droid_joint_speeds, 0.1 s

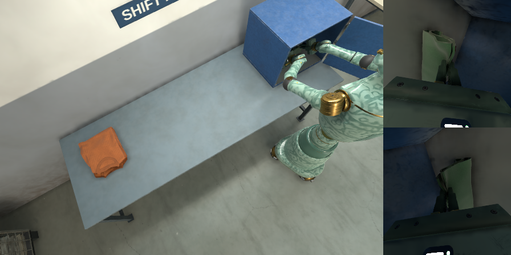R joints 54 10 -54 53 32 -41 -48, 705 -93 139, 76 22 -61, -60 -11 -79, 7. L joints 63 12 -82 63 29 -68 12, 667 97 135, 77 10 -63, 61 14 78, 7. Torso joints 419. Base. Camera -279 1003 1547, 40 -2 -92, -30 -95 -11

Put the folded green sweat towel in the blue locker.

[-0.24, 0.13, 0.03, 0.30, -0.20, -0.04, 0.17, 0.96, -0.18, 0.08, 0.00, 0.28, -0.14, -0.19, 0.21, 0.95, 0.000, 0.000, 0.000, 0.00]
